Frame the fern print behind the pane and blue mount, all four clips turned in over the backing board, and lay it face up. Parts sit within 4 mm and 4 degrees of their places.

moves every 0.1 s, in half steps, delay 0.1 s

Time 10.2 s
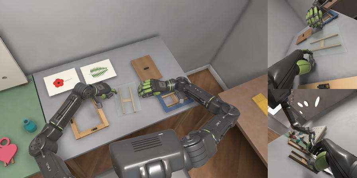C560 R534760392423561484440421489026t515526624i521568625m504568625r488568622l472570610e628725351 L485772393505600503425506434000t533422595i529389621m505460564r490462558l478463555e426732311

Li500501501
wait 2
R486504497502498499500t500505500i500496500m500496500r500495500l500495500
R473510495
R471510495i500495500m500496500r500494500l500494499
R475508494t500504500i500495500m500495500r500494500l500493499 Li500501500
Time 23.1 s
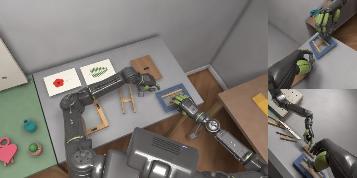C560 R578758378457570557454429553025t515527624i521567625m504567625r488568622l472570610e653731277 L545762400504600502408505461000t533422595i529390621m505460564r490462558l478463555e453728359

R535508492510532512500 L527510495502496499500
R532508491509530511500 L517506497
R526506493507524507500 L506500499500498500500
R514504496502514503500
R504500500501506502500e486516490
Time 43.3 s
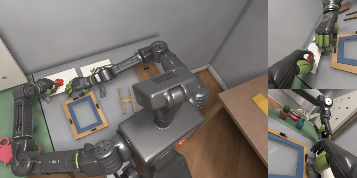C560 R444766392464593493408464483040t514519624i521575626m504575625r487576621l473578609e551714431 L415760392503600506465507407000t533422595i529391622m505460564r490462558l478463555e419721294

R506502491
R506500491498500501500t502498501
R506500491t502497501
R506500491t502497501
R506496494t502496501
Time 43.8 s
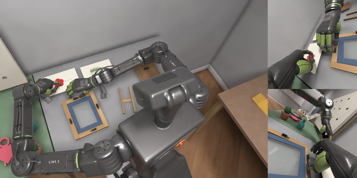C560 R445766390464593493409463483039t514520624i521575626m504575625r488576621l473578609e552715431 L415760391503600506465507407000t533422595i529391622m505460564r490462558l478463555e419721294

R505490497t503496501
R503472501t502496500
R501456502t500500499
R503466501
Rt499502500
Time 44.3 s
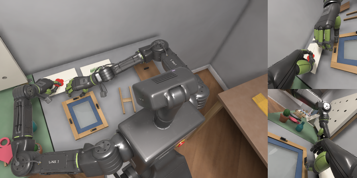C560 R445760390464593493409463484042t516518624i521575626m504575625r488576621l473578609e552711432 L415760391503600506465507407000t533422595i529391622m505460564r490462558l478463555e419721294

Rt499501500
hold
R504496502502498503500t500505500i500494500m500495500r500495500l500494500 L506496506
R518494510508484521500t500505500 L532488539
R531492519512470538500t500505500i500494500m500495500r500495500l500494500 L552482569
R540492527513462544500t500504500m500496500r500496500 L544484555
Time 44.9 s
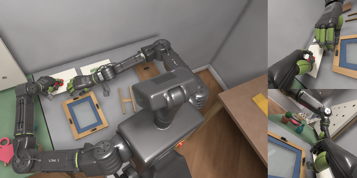C560 R449759393449585492420449468030t515524624i521568626m504569625r488570621l473571609e559714434 L422758401503600506465507407000t533422595i529391622m505460564r490462558l478463555e419722301

R539492528516456540500t500502500i500497500m500499500l500498500 L518492522
R534492524518452533500t500508498i500495498m500498499
R529492524520450528500t500501500i501500500m500499500e497440507 L504498502
R530494526523448521500e478444499 L530500536
R533494526525444513500i500503501e466442495 L558504577499500503500
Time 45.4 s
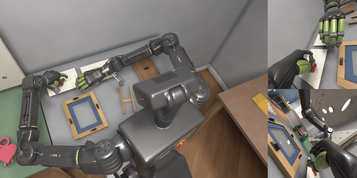C560 R456757399434572480455441433024t515527624i521566625m504567625r488568621l472570609e563702437 L425758405503600506465507407000t533422595i529391622m505460564r490462558l478463555e420722307

R531492528528446506500 L572512596
R529492524533448500500 L570520593
R527494521537450495500 L555522572498500501500
R525494517542454492500 L538518549
R524494516546460490500e468452480 L523512526
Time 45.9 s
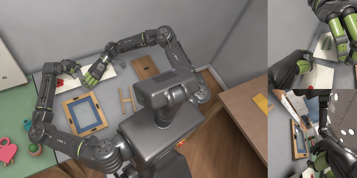C560 R465756407447581476498471404026t515526624i521567626m504567625r488568621l472570609e553688433 L441764427502600504465504407000t533422595i529391622m505460564r490462558l478463555e427725328

R526494515548464486500e478462483 L511504510
R526496515550470485500e484466486 L504500502
R525498513555474487500e489462486
R525500513558478487500e490460485
R525502513558484487500e492460484
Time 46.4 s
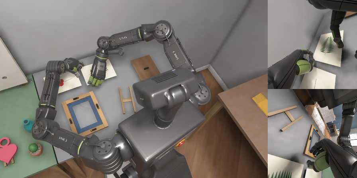C560 R471757411460591504520513403026t515526624i521567626m504567625r488568621l472570609e550677429 L441764428502600504465505407000t533422595i529391622m505460564r490462558l478463555e428726329

R526502512559490489500e494458483
R526504512561494492500e492458479
R527506509562498497500e487460475
R527508509561500499500e481460469
R525510510560504502500e474470469
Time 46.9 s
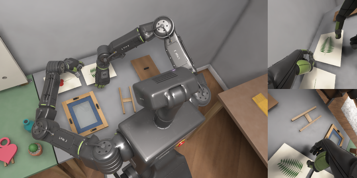C560 R478758416464578551527561425026t515526624i521567626m504567625r488568621l472570609e547665423 L441764428502600505465505407000t533422595i529391622m505460564r490462558l478463555e428726329

R525512510559506503500e468484471
R520510509548506505500e470498479
R514506508535506507500e476508489
R509504504521504503500e487514499
R507502500510502501500e496514505
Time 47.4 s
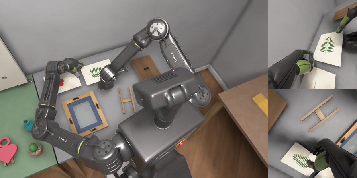C560 R482759420465552578522586453026t515526624i521567626m504567625r488568621l472570609e541664418 L441764428502600505465505407000t533422595i529391622m505460564r490462558l478463555e428726329

hold
R503498501501500502500e506514513
Re508520516
hold
Re504508507
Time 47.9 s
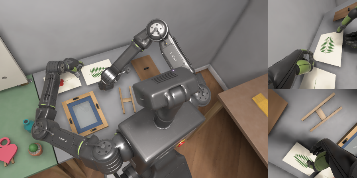C560 R482760420465550579521586454026t515526624i521567626m504567625r488568621l472570609e541667421 L441764428502600505465505407000t533422595i529391622m505460564r490462558l478463555e428726329

hold
hold
Re500508504 L502514499501502502500
R502498496502502499500e500514507 L503530498
L504532500
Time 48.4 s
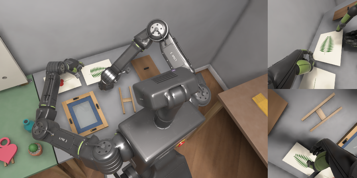C560 R483760419466550579522586455026t515526624i521567626m504567625r488568621l472570609e542669422 L441768427501600505464505407000t533422595i529391622m505460564r490462558l478463555e428727329

R502498499 L503522501
L503516501
L503512498
L503508498
L502504499i500499499
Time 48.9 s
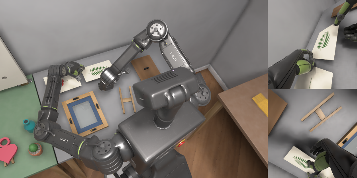C560 R482760419466550579521587455026t515526624i521567626m504567625r488568621l472570609e542670422 L441772428501600505464505407000t533422595i528391622m505460564r490462558l478463555e429729328

hold
hold
L504498500500502500500
hold
L502498499500500500500i501501501
L502498499
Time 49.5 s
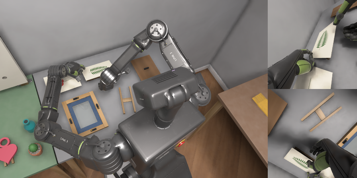C560 R482760419466550579521587455026t515526624i521567626m504567625r488568621l472570609e542670422 L441773428502600505464506407000t533422595i529389621m505460564r490462558l478463555e429729328

R501500502t500505500i500494500m500495500r500496500l500495500
R497506514499500503500e508520514
R493512526t500505500i500494500m500495500r500496500l500495500e516538525
R492512529t500504500i500494500m500495500r500496500l500496500e512540523
R493508523t500504500i500494500m499495500r500496500l500496500e507530515
R496506512t499504500i500493500m499495500r500496500l500496500e507524512 Li500501500
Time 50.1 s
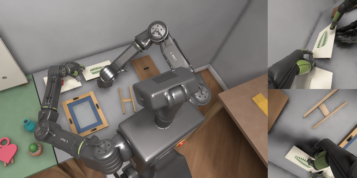C560 R480763425465550579521587454010t516533624i521558626m504559625r488561621l472562609e544677426 L441773428502600505464506407000t533422595i529390621m505460564r490462558l478463555e429729328

R497502507t499504500i500493500m500495500r500495500l500496500e505520508 Li500501500
Rt500505500i500494499m500495500r500495500l500496500e503512505
Rt500505500i500496499m500495500r500495500l500496500 Li500502500
Rt500505500r500495500l500495500
Rt500504498i500496498m500499499r500492500l500491500
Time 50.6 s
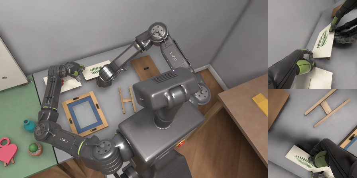C560 R480763426465550579521587454000t515538625i521552626m504552626r487554622l472556609e545680428 L442773428502600505464506407000t533422595i529390621m505460564r490462558l478463555e429730328

Rt501510496i499492497m501498498r500493500 Li500503501
R503498501t502516493i499489496m501496497r500498499l501496500
Rt502517493m500497498r501496498
Li500503502
Rr501497499
Li500501501
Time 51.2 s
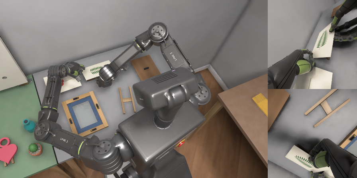C560 R480763426465550579521587455000t515539624i521550625m504551624r487551622l472549609e545679428 L442772428502600505463506407000t533422595i529391622m505460564r490462558l478463555e429730328

Rm501498499r501497498l500499500 L502496499
L502482499i499500500
Re507512507 L502464499i499500500e493480504
L503448501i500499500e490472504
R502490503 L495442496i501499499
R493448519e519488507 L466458472
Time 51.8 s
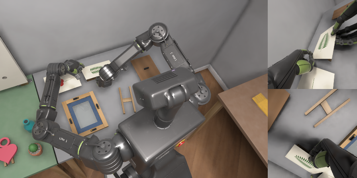C560 R480763426465550579521587455000t515539624i521550626m505551624r488551622l472548609e546681428 L441763427502600505463505407000t533422595i529391622m505460564r490462558l478463555e427725329

R485404533498500501500 L434478447
R487380525495502503500 L416490434
R490376504487506506500 L417492436
R491394478470516509500 L434492447
R492418458455522514500 L453494463
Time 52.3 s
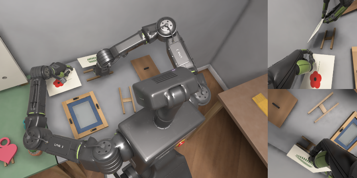C560 R476737430466555576516583447000t515539624i521550626m505551624r488550621l472548609e554671429 L423760414502600505464506407000t533422595i529390621m505460564r490462558l478463555e421723315

R493440450450526517500 L474496481
R493454448448526519500 L489496490
R494464445445526518500
R494472445445526518500
R494480445448526519500
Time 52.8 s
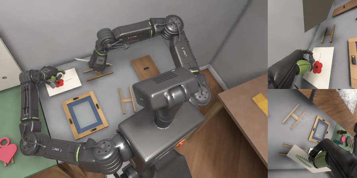C560 R474724415471581550488549414000t515539624i521550626m505551624r488550621l472548609e560674433 L417760410502600505463505407000t533422595i529390621m505460564r490462558l478463555e421722313

R495488444448526519500e528532518
R497494446445526518500e531538519
R497502446445526518500
R497508446445526518500t502516494m500499500r500498499
R497516446446526520500
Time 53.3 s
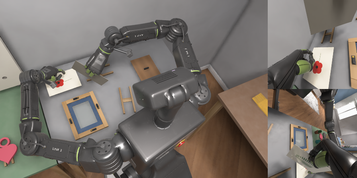C560 R471724398464592514461499408000t515539624i521550626m505551624r488550621l472548609e568685437 L417760410502600505463505407000t533422595i529390621m505460564r490462558l478463555e421722313

R497522446446526520500
R497528446448526519500
R497538446447526517500e524564504
R497546443445526518500e520560502 L502498499
R496552441446526520500e511564498
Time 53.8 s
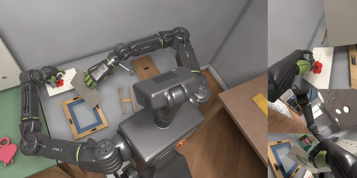C560 R469731382449584480445450433000t515539624i521550626m505551625r487550621l472548609e575701439 L417759410502600505464505407000t533422595i529390621m505460564r490462558l478463555e421722313

R497554443448526519500
R499540453457522515500
R499530465470516512500
R499516479482508509500
R501508490492504505500
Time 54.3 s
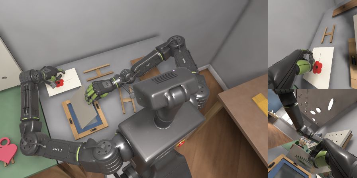C560 R468743369433565463443424468000t515539624i521550626m505551625r487550621l472548609e574715437 L417760410502600505463505407000t533422595i529390621m505460564r490462558l478463555e421723314

hold
R502498499500500500500
hold
hold
hold
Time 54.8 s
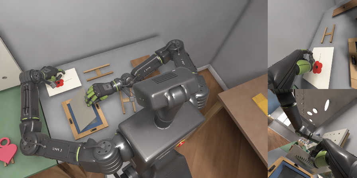C560 R467743369432563462444422471000t515539624i521550626m505551625r487550621l472548609e574716437 L417760410502600505464505407000t533422595i529390621m505460564r490462558l478463555e421723314

R501510497498500504500
R497526499493500507500e518580477
R497534502493500507500e512566478
R498524501493500504500e499524491
R501512497496500505500e493500500
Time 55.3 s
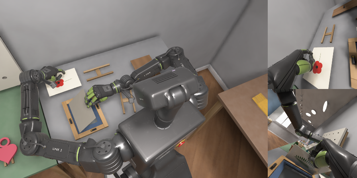C560 R466749369430559460447419474000t515539624i521550626m505551625r487550621l472548609e576727434 L417760410502600505464505407000t533422595i529390621m505460564r490462558l478463555e421722313

R502506499e494494501
R500500500e494494501
R498498501e494494501
R496498500e493498500
R497498502e493496500
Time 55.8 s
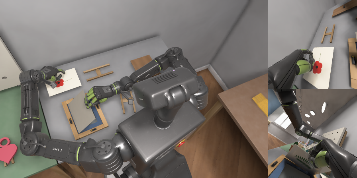C560 R466750369429557459448418475000t515539624i521550626m505551625r487550621l472548609e574727434 L417760410502600505463505407000t533422595i529390621m505460564r490462558l478463555e421722314

R500500500e496498500
R503502493506500501500e501508497
R505504490509500504500t502515495i498489496r501497499l499499499e501514494
R505504492508500505500e502510496
R505504497504500500500t501509497i500493497r500498499
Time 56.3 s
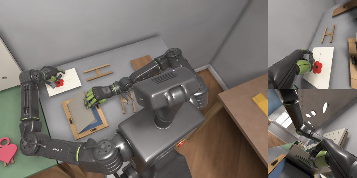C560 R465751368428558461450418472000t515539624i520551626m505551625r488550621l472548609e574729433 L417760410502600505463505407000t533422595i529390621m505460564r490462558l478463555e421723314

R509506499506500491500t500501499i501498499m500499500r499500500l501501501e509506499
R512504500509500485500t500498500i501502500m500502500r500503500l500502501e497470511
R512506500511500479500t500497500i500504500m500505500r500505500l500504501e473420524
R510512501511502476500t500493500i500511500m500510500r500512500l500510500e455390526
R508518502512502474500t500480500i500523500m500515500r500522501l500525500e449388516
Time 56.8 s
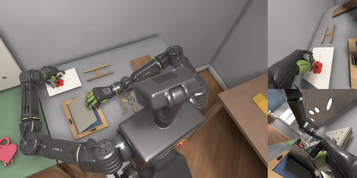C560 R468754369436569466440427466003t515536624i521553625m505554625r488553621l472551609e570715437 L417760410502600505464505407000t533422595i529390621m505460564r490462558l478463555e421722314

R507520503514502473500m500518501r500518500l500523500
R507520503514504473500m500514501r500512500
R506522501514504473500r500505500l501507499
R502522499514502473500
R499524498512502474500t500499500
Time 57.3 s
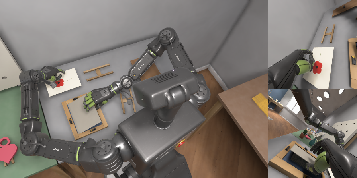C560 R469761370454586477424449460043t515517624i521575626m505575626r487575622l472577609e555689434 L417760410502600505464505407000t533422595i529390621m505460564r490462558l478463555e421722313

R496520498512502474500
R493516497514502473500m499500500
R502508499515502474500
R518502498513502475500
R522500501510500482500t500501500
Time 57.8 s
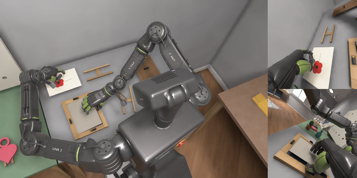C560 R470766371477596488413474457044t515516624i521575626m504575626r487576622l473578609e541670422 L417760410502600505464505407000t533422595i529390621m505460564r490462558l478463555e421722314

R513504501t500503500
R502506499
R491504494
R485500491
R484498489
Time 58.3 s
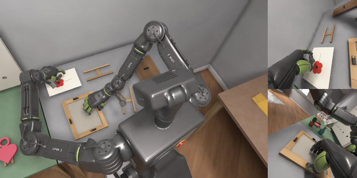C560 R470767371482598491412480456042t515518624i521575626m504575626r487576622l473578609e538668419 L417760410502600505463505407000t533422595i529390621m505460564r490462558l478463555e421722314

R487496491
R497494495
R502492499
R503494501
hold
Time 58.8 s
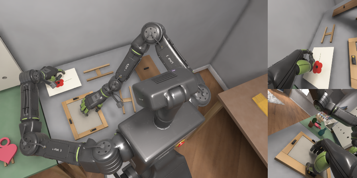C560 R468766369482598491412480456042t515518624i521575626m504575626r487576622l473578609e537668418 L417760410502600505464505407000t533422595i529390621m505460564r490462558l478463555e421722314

hold
R502472499 L555494508500504500500
R510450505499500503500t500505500i500494500m500494500r500495500l500494500 L599490518500508500500e504502510
R545456533496500509500 L580490514
R578478564492502514500i500494500m500494500r500494500l500494500 L531494504
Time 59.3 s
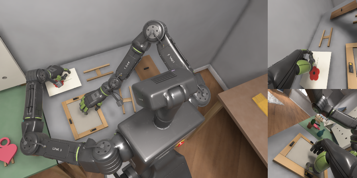C560 R469760370481598491413479456036t515521624i521572626m504572626r487573622l472574609e544664421 L430759412502600505460505408000t533422595i529390621m505460564r490462558l478463555e421723315

R595492580492502517500t500504500i500496500r500496500
R596494581492500517500t500501500i500498500 L511498503
R595494580492500517500t500506499i500496499m500497499 L552494508500504500500
R596494577490500518500t500502500i500498500m500499500 L599492516500508500500
R597496579490500518500t500507499i500496499m500498499 L627492522500508500500
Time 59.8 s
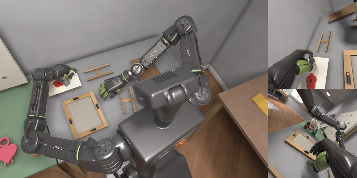C560 R496757392464591482418460460024t515527624i521565625m504566625r487568622l472570609e592686439 L442758414502600505458505410000t533422595i529390621m505460564r490462558l478463555e422724317

R596498581492502517500t500499500i500502500m500501500 L630494523500508500500
R595500584492502514500 L627498522500510500500
R594500583491502515500t500497501 L624502521500510500500
R593502581492500517500 L623506522500508500500e533510560
R592502579492500517500 L623506522500508500500e538508564
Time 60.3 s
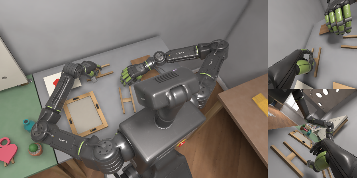C560 R518757412451584476424446464026t515526624i521567625m504567625r487568622l472570609e631705424 L473758420502600504451505413000t533422595i529390621m505460564r490462558l478463555e430727332

R591502577492500517500 L624508521502508499500e545510564
R591504577490500518500 L624510521502510499500
R591506577490500518500 L623514520500510500500
R590506576492500517500 L618516518499508498500
R590508576492500517500 L597514515502506499500
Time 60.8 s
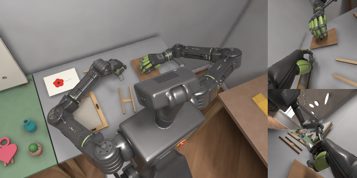C560 R543758433437572470435431470026t515526625i521567625m504567625r487568622l472570609e639705417 L506761426503600504444505417000t533422595i529390621m505460564r490462558l478463555e444730349

R586510573492500517500 L570508510502504499500
R568508559493500511500 L538504504
R547506541495500508500 L514500500
R525502522 L503498498
R510500508498498501500 L501498497500502500500
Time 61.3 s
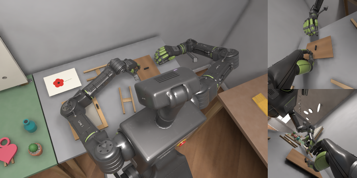C560 R562759450429562467443421475026t515526625i521567625m504567625r487568622l472570609e635708419 L520763428503600504442505419000t533422595i529390621m505460564r490462558l478463555e451731354

hold
R499500498500500500500
hold
R498498497
hold
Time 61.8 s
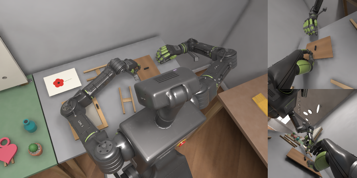C560 R563760450428561467444421475026t515526625i521567625m504567625r487568622l472570609e635709420 L520763428503600504441505419000t533422595i529390621m505460564r490462558l478463555e451731354

hold
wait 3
R497496495 L497498495
hold
L498498497
hold
